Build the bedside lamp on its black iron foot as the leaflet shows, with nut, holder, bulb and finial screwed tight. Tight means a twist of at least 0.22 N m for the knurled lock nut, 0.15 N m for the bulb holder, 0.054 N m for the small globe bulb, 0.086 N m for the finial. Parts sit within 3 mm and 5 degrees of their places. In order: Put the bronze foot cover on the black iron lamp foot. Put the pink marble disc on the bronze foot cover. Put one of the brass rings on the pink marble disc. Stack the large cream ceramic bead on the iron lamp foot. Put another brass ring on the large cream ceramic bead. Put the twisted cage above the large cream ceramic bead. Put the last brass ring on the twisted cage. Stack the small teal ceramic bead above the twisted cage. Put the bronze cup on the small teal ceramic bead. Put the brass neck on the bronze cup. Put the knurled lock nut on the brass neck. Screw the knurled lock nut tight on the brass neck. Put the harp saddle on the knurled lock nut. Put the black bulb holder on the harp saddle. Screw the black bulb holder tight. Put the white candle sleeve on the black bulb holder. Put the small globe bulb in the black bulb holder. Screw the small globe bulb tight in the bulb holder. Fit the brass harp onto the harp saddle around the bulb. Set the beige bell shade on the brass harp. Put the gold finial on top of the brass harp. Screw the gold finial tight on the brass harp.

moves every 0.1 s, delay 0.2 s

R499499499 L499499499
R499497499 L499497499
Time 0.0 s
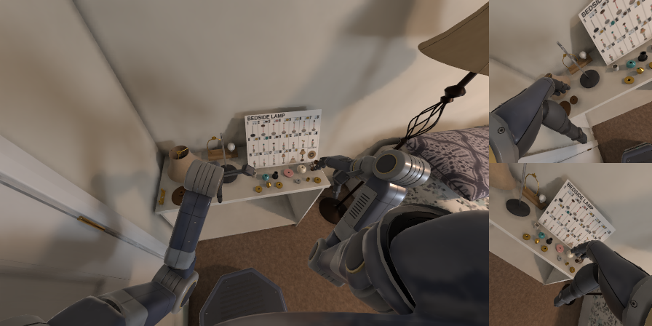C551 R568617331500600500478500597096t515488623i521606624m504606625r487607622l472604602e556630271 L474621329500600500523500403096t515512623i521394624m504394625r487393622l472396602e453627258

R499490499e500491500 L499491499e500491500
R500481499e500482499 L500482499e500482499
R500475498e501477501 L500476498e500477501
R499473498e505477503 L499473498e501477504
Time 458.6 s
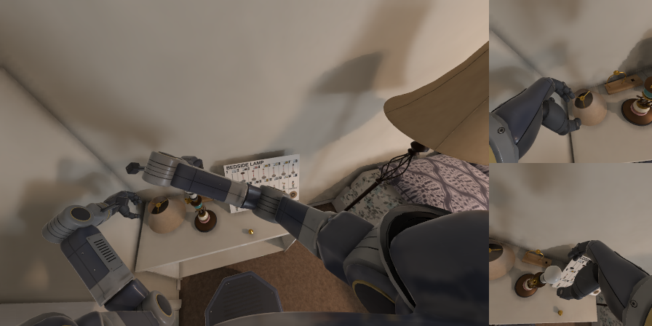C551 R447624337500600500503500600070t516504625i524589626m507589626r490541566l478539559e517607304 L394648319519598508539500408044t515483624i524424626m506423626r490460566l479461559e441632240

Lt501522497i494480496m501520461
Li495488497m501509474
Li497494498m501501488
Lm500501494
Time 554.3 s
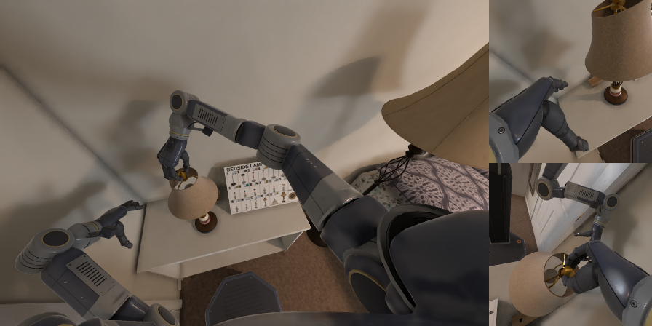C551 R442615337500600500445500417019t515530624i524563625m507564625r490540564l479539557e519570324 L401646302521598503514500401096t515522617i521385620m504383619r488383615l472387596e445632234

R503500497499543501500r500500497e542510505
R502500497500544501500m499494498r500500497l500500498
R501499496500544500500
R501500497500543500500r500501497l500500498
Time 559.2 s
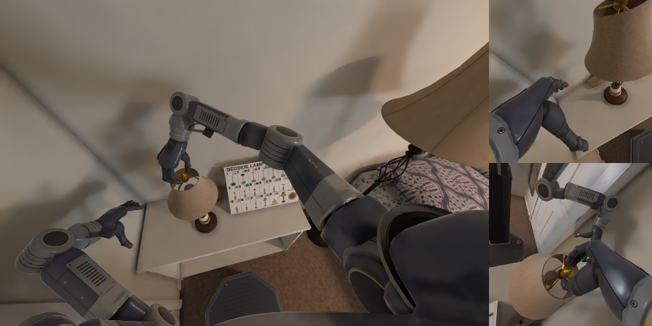C551 R443615335500600500448500415034t515522624i524571625m506572625r490540566l479539559e521571325 L400646302521598503514500401096t515522617i521385620m504383619r488383615l472387596e445632234

hold
hold
R503499499t500505500i500495500m500495500
R504499500
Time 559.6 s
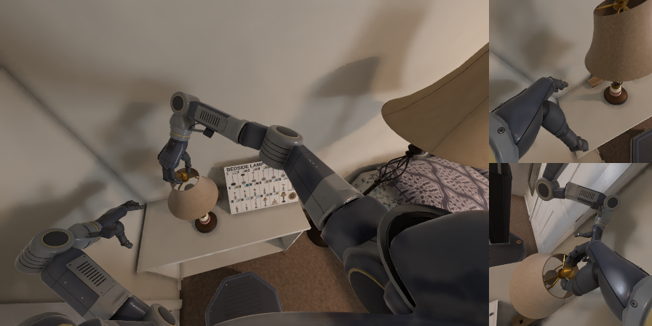C551 R443615335500600500448500415034t515522624i524571625m506572625r490540566l479539559e521571325 L400646302521598503514500401096t515522617i521385620m504383619r488383615l472387596e445632234

Rt500505500i500495500m500495500
Rt500504500i500495500m500495500
Rt500504500i500495500m500495500
Rt500504500i500495500m500495500
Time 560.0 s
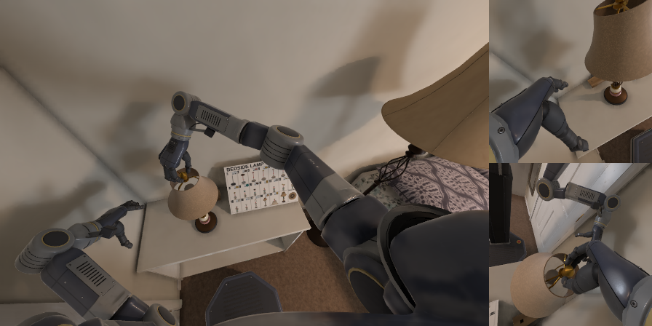C551 R444615336500600500448500415025t515527624i524566625m506567625r490540566l479539559e521572325 L400646302521598503514500401096t515522617i521385620m504383619r488383615l472387596e445632234

Rt500503499i499499499m500499499
Rt501507498i499498499m500498498r500501499l500500499
Rt501512496i499496498m500496497r500500497l500500497
R502499499500503500500t501511497m500495498
R501499498500518500500i499494498m500494498r500500497e522506505
R501499498501535500500r500500497l501501498
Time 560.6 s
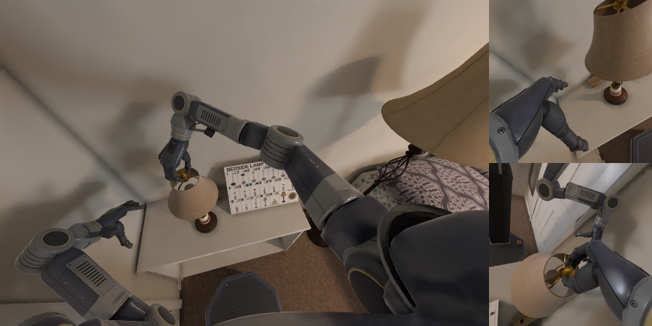C551 R444615336500600500448500415020t515529624i524564625m506565625r490540565l479539558e521572325 L400646302521598503514500401096t515522617i521385620m504383619r488383615l472387596e445632234

R502499498500543500500l501501498
R501499499500544501500r500500497l500501498e538508504
R500499499500544501500
R500499498500544500500r500500497l500500498
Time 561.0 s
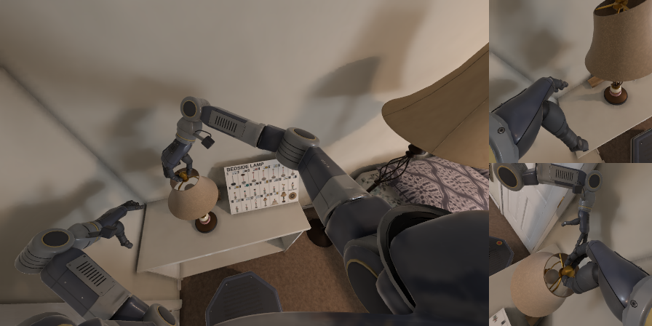C551 R444615336501600500416501446019t515529624i524563625m506564625r491540561l479540555e535576328 L401646302521598503514500401096t515522617i521384620m504383619r488383615l472387596e445632234

R499500498500543500500
R500500499500542500500t501511497r499501498l500501498e504503499
R501499499500543500500
R501499499500544500500
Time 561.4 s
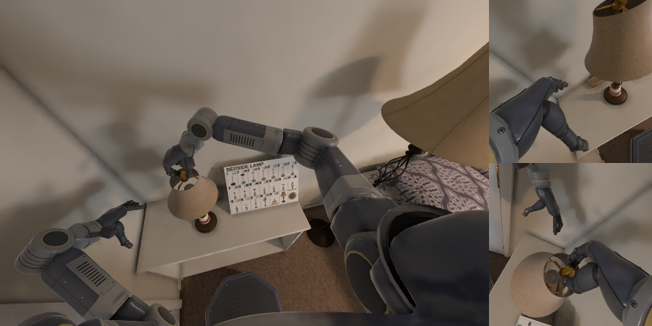C551 R443615336501600500400500509019t515529624i524563625m506564625r491540558l479540553e545575329 L400646302521598503514500401096t515522617i521384620m504383619r488383615l472387596e445632234

R501500500500544500500r500501499l500501499
R500500499500544500500e469497498
R501499499500544500500
R502499500500545499500r500502499e459491494
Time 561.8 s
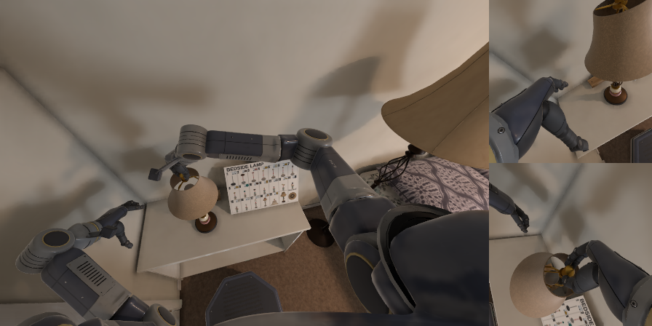C551 R443616336500600500426500567019t515529624i524563625m506564625r490541557l478542552e540576328 L400647302521598503514500401096t515522617i521384620m504383619r488383615l472387596e445632234

R501499500500545499500e458488492
R501499499501542499500
R502499498500528499500
hold
